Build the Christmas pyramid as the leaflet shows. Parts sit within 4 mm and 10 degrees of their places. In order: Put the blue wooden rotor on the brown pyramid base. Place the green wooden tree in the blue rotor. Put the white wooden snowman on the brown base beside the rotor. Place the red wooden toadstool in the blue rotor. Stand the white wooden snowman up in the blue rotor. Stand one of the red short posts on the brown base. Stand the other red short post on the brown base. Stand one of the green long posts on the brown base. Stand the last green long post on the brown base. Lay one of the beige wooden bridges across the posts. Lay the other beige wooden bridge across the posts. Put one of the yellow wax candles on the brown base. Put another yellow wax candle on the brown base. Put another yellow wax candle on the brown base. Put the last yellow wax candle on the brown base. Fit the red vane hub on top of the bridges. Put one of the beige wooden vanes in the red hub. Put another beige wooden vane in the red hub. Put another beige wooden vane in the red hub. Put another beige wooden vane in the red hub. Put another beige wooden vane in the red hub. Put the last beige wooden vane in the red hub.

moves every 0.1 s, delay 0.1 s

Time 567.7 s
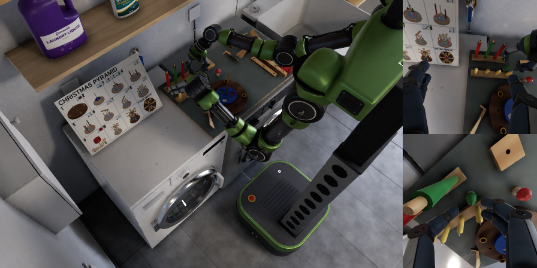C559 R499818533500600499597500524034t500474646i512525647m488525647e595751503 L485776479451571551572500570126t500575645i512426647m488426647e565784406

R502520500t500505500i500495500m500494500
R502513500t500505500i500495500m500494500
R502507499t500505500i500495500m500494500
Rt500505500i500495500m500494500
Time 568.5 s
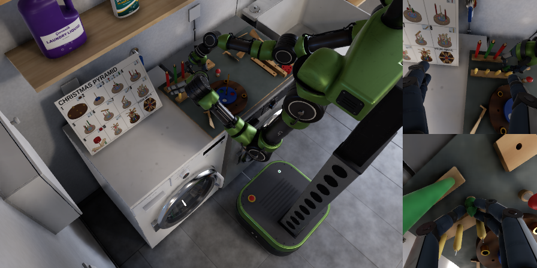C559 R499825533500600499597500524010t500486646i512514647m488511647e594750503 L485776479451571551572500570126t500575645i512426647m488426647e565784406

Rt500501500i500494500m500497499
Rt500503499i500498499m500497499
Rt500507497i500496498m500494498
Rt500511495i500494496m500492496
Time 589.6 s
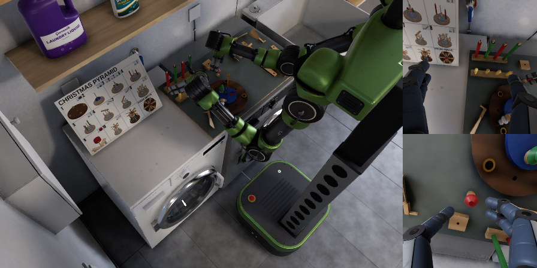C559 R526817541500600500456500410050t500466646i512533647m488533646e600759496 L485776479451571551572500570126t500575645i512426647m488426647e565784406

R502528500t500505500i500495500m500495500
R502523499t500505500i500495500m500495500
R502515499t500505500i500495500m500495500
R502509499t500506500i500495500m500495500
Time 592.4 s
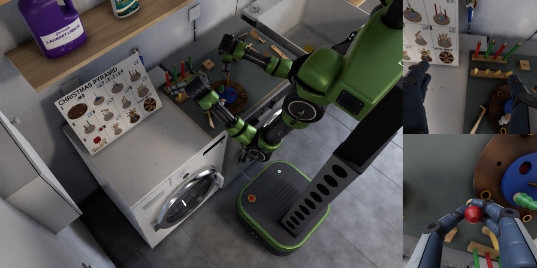C559 R537817532499600493487493401001t500492645i512510646m488510646e616772490 L485776479451571551572500570126t500575645i512426647m488426647e565784406

R516492433501462505500
R510498440502467505500
R506503452502474505500
R503510470501483503500
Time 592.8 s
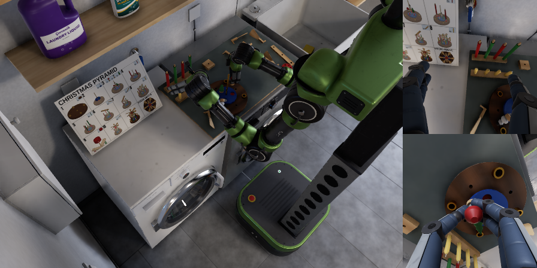C559 R543814513497600493528494404001t500492645i512510646m488510646e631780481 L485776479451571551572500570126t500575645i512426647m488426647e565784406

R502515484
R501514494
hold
hold
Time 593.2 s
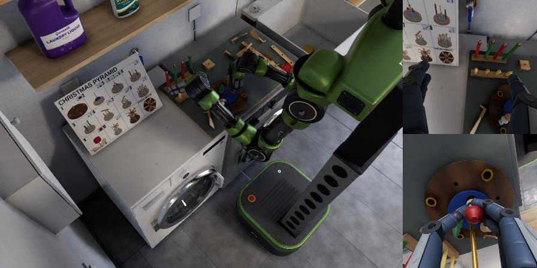C559 R544817506496600493542496409001t500492645i512510646m488510646e636782478 L485776479451571551572500570126t500575645i512426647m488426647e565784406

hold
hold
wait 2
R501501500501500500500
R501502500
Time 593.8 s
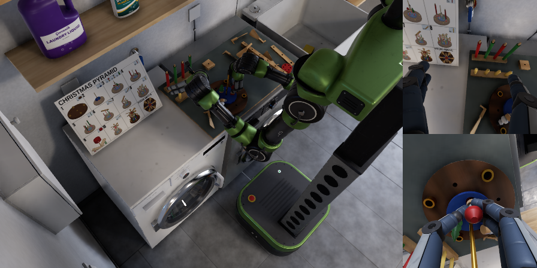C559 R544818506496600493542495409001t500492645i512510646m488510646e636782478 L485776479451571551572500570126t500575645i512426647m488426647e565784406

R501504500
R501505500
R501506500
R501506500
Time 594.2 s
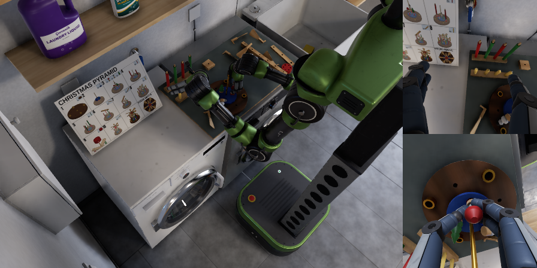C559 R544819506496600494542496409001t500492645i512510646m488510646e636782478 L485776479451571551572500570126t500575645i512426647m488426647e565784406

R501506500
R501505499
hold
hold
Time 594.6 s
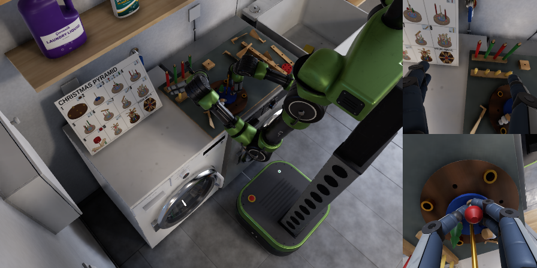C559 R543821506496600494542496409001t500492645i512510646m488510646e637782478 L485776479451571551572500570126t500575645i512426647m488426647e565784406

hold
hold
L503500500t500499500i500501500m500501500
R501499500t500504498i500497499m500497499 L509505498500502500500t500491500i500509500m500509500
R501498500t500499500i500501500m500501500 L518512496499505501500t500488500i500512500m500512500
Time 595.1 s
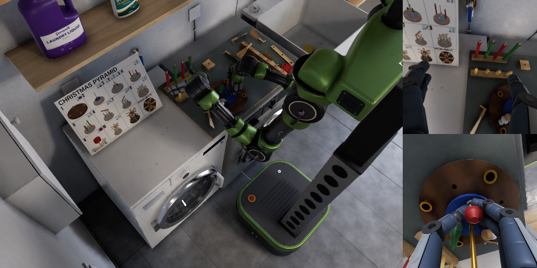C559 R543822506496600494542496409001t500492645i512510646m488510646e637782478 L486776479451571551572500570126t500574646i512427647m488427647e565784406

Rt500498500i500502500m500502500 L532523495497512501500t500489500i500511500m500511500
Rt500497500i500503500m500503500 L544533494496520502500t500489500i500511500m500511500
Rt500497500i500504500m500504500 L554542493496527502500t500489500i500511500m500511500
R501498500t500489499i500510500m500510500 L561548492496532503500t500489500i500511500m500511500
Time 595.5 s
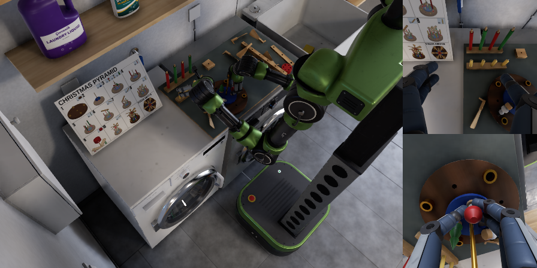C559 R543822506496600494542496409007t500489645i512513646m488513646e637782478 L497785478458572556582504556097t500558646i512443647m488443647e573785402

R502491501t500483500i500517501m500517501 L564553492496533502500t500489500i500511500m500511500
R502483501i500513501m500513501 L564554491496532502500t500489500i500511500m500511500
R502474502 L562554491497529501500t500489500i500511500m500511500
R502469502500501501500 L558551490498526501500t500489500i500511500m500511500
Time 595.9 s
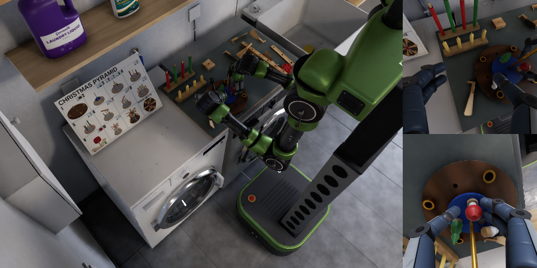C559 R544818506496600494542496409037t500473645i512527647m488527647e636782478 L516801476477573564596508526071t500545646i512456647m488456647e584786396

R503470502496504502500 L548544492498522500500t500489500i500512500m500512500
R504475503491507504500 L537536495499517499500t500488500i500512500m500512500
R504482505483513507500 L523528502499511499500t500495499i500504499m500504499
R504489507477519508500 L512522507t500484496i500512497m500512497
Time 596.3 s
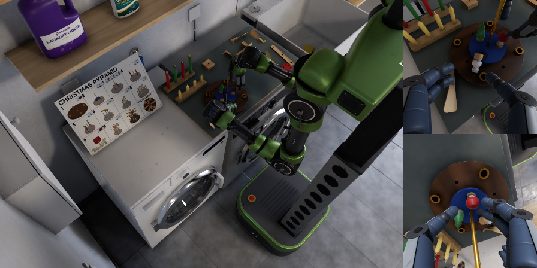C559 R544810507493599489538493408039t500472645i512527647m488527647e635782479 L528813475489574566599508507048t500533646i512468647m488468647e589785393

R505493508473523508500 L505514508t500496499i500503499m500503499
R505496510471526507500 L502507505500501500500t500487497i500511498m500511498
R505497510470527506500 L501502502t500504502i500498502m500498502
R505498511471528505500
